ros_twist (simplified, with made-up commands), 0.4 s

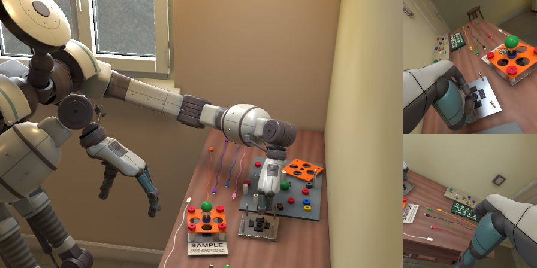R 618 -331 319, 0 0 -100, 100 0 0, 119, tips 21 -14 152, 30 130 154, 6 130 155. L 827 128 62, -10 3 -99, -30 95 6, 6, tips 24 -38 133, 27 -72 136, 9 -56 78. Base. Camera 1216 -1279 1059, -35 82 -45, 92 40 1

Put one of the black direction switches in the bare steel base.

right_twist: {linear: {x: 0.000, y: 0.000, z: 0.000}, angular: {x: 0.00, y: 0.00, z: 0.00}}
right_gripper: {position: 0.119}
right_thumb: {thumb_x: 0.000, thumb_y: 0.000, thumb_z: 0.000}
right_index: {index_x: 0.000, index_y: 0.000, index_z: 0.000}
right_middle: {middle_x: 0.000, middle_y: 0.000, middle_z: 0.000}
left_twist: {linear: {x: 0.000, y: 0.000, z: -0.025}, angular: {x: 0.00, y: 0.00, z: 0.00}}
left_gripper: {position: 0.000}
left_thumb: {thumb_x: 0.000, thumb_y: 0.000, thumb_z: 0.000}
left_index: {index_x: 0.000, index_y: 0.000, index_z: 0.000}
left_middle: {middle_x: 0.000, middle_y: 0.000, middle_z: 0.000}
cmd_vel: {linear: {x: 0.000, y: 0.000}, angular: {z: 0.000}}
